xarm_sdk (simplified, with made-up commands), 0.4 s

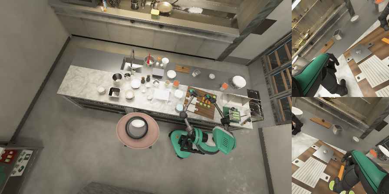R 636 9 200, 3 18 -98, 99 -16 0, 34, tips 16 13 112, 16 81 115, 6 43 74, -10 41 66, -21 39 60. L 671 216 202, 0 1 -100, -99 17 0, 31, tips 16 -15 109, 16 -78 110, 6 -44 74, -10 -40 66, -21 -39 59. Base. Camera -205 880 1925, 37 2 -93, 16 -99 5
right.set_servo_cartesian([636.5, 9.0, 199.5, -179.9, -10.5, 80.7])
right.set_gripper_position(303)
right.move_thumb(15.9, 12.9, 112.2)
right.move_index(15.5, 81.2, 114.9)
right.move_middle(6.0, 43.1, 74.0)
right.move_ring(-10.1, 40.6, 65.7)
right.move_little(-21.1, 38.8, 59.5)
left.set_servo_cartesian([671.4, 215.7, 202.1, 179.8, 0.7, -99.7])
left.set_gripper_position(277)
left.move_thumb(16.0, -14.7, 109.1)
left.move_index(16.1, -78.3, 110.4)
left.move_middle(6.2, -43.8, 74.3)
left.move_ring(-9.9, -40.0, 65.9)
left.move_little(-21.4, -38.6, 59.2)
base.move(0.0, 0.0, 0.0)

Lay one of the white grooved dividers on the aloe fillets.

right.set_servo_cartesian([636.8, 9.5, 105.4, -180.0, -10.6, 80.7])
right.set_gripper_position(188)
right.move_thumb(16.8, 24.1, 106.2)
right.move_index(17.0, 71.1, 106.5)
right.move_middle(6.0, 43.1, 72.0)
right.move_ring(-10.2, 40.6, 63.7)
right.move_little(-21.1, 39.8, 57.5)
left.set_servo_cartesian([671.7, 216.0, 105.2, 179.8, 0.7, -100.2])
left.set_gripper_position(244)
left.move_thumb(15.6, -17.0, 106.4)
left.move_index(15.6, -77.0, 107.8)
left.move_middle(6.2, -42.8, 74.3)
left.move_ring(-9.9, -40.0, 66.9)
left.move_little(-21.0, -38.7, 58.5)
base.move(0.0, 0.1, 0.0)
